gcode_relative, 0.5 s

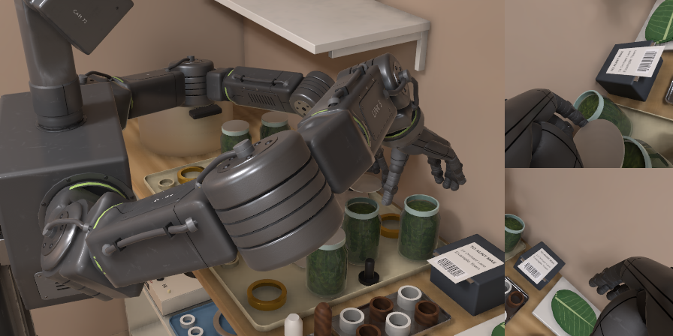R 512 -159 346, 0 0 -100, 97 26 0, 81, tips 13 -10 103, 18 89 104, 3 90 105, -11 90 102, -24 88 86. L 575 145 174, 0 0 -100, -96 28 0, 41, tips 13 -3 105, 12 -77 105, 5 -37 56, -8 -35 50, -18 -34 45. Base. Camera 99 -882 832, 21 85 -49, 97 -26 -3

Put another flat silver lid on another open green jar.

T2 G91 G1 X-1.5 Y0.5 Z-22.1 A0.5 B0.0 C0.5 S26.0
